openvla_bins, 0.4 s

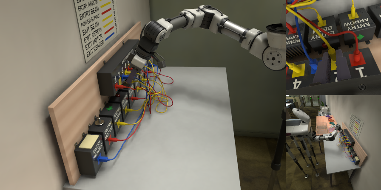R -52 -63 1054, -43 74 52, -23 47 -85, 12. Base. Camera 643, -8 -88 -47

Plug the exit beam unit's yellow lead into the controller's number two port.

126 128 128 128 128 128 0 128 128 128
